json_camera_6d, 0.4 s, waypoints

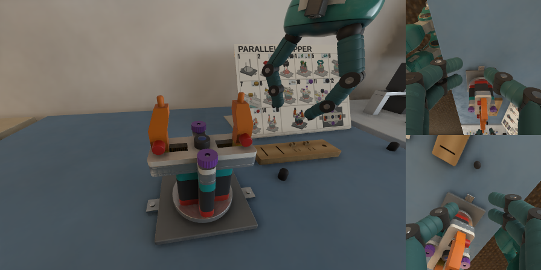R 145 -51 226, 0 86 50, 66 38 -65, 36, tips 0 -27 146, 12 26 147, -12 26 147. L -287 -29 100, 30 79 53, -9 -52 85, 26, tips 0 22 145, 12 -21 146, -12 -21 146. Base. Head -9 30. Camera 250, 0 -86 -51
{"right": {"position": [0.145, -0.051, 0.226], "rotation": [0.755, -0.330, 0.566, 0.656, 0.381, -0.652], "gripper": 0.036, "thumb": [0.000, -0.027, 0.146], "index": [0.012, 0.026, 0.147], "middle": [-0.012, 0.026, 0.147]}, "left": {"position": [-0.287, -0.029, 0.100], "rotation": [-0.948, 0.306, 0.085, -0.094, -0.525, 0.846], "gripper": 0.026, "thumb": [0.000, 0.022, 0.145], "index": [0.012, -0.021, 0.146], "middle": [-0.012, -0.021, 0.146]}, "base": [0.000, 0.000, 0.000], "head": [-0.162, 0.532]}

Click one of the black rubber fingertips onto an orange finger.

{"right": {"position": [0.181, 0.037, 0.296], "rotation": [0.876, -0.243, 0.417, 0.482, 0.443, -0.756], "gripper": 0.036, "thumb": [0.000, -0.027, 0.146], "index": [0.012, 0.026, 0.147], "middle": [-0.012, 0.025, 0.147]}, "left": {"position": [-0.287, -0.029, 0.099], "rotation": [-0.949, 0.305, 0.084, -0.094, -0.525, 0.846], "gripper": 0.025, "thumb": [0.000, 0.021, 0.145], "index": [0.012, -0.021, 0.146], "middle": [-0.012, -0.021, 0.146]}, "base": [0.000, 0.000, 0.000], "head": [-0.160, 0.532]}
